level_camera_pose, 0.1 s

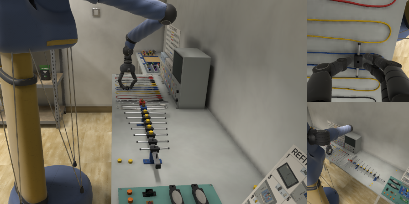R -158 652 1956, 0 100 -1, -99 0 -14, 33, tips 0 -28 176, 15 27 178, -15 27 178. Base. Camera 676, 2 37 93, 100 -6 0
R460663739500600499401500486033t500500500i500500500m500500500 B500500500

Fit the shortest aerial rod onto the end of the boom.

R460663739500600499401500486027t500504500i500496500m500496500
